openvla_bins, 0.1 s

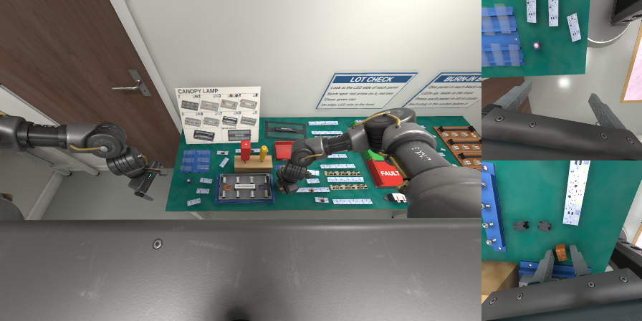R 203 135 793, 0 48 88, 35 82 -45, 32. L -351 102 673, 0 48 88, -26 85 -46, 110. Base. Camera 782, 0 -48 -88

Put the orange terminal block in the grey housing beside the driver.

128 128 128 128 128 128 21 128 128 128 128 128 128 255 128 128 128
